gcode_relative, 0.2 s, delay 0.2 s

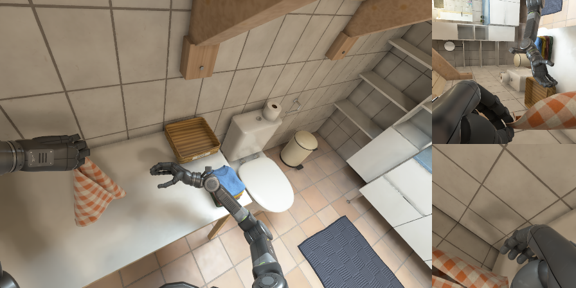R 557 -90 220, -3 100 0, 100 3 0, 60, tips 15 9 124, 21 84 126, 4 84 125, -13 84 122, -28 87 109. L 566 129 481, 64 -30 -71, 43 91 0, 0, tips 15 -42 123, 21 -56 125, 4 -54 125, -13 -51 122, -27 -52 109. Base. Camera 167 70 994, 45 -47 -76, -48 -84 23

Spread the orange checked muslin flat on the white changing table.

T1 G91 G1 X0.0 Y0.0 Z0.0 A0.0 B0.0 C0.0 S59.5
T2 G91 G1 X0.0 Y0.0 Z0.0 A0.0 B0.0 C0.0 S0.4
